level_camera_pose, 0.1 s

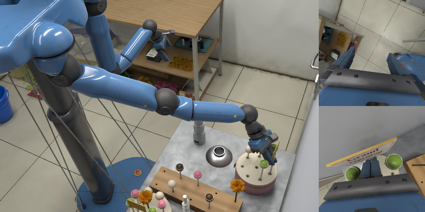R 318 1119 732, 41 81 -42, -71 -1 -71, 6. L -82 1128 1507, 32 93 20, -17 27 -95, 94. Base. Camera 1290, -8 72 69, 99 11 0
R579780433541581458429499429006 L479782627532593520483527405094 B500500500

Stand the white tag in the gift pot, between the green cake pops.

R580780433541581459429499429020
